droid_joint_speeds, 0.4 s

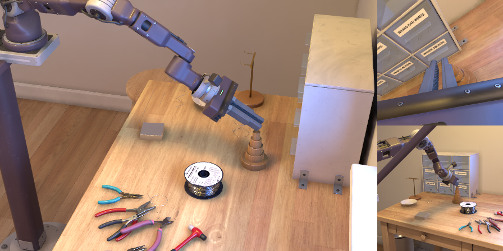R joints 25 75 33 66 21 -12 145, 810 -106 128, 84 3 -54, -16 -94 -30, 9. Camera 922 -1357 1006, -19 79 -58, 97 23 0

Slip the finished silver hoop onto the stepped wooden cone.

[0.03, -0.08, 0.02, 0.11, 0.02, -0.04, -0.01, 0.91]
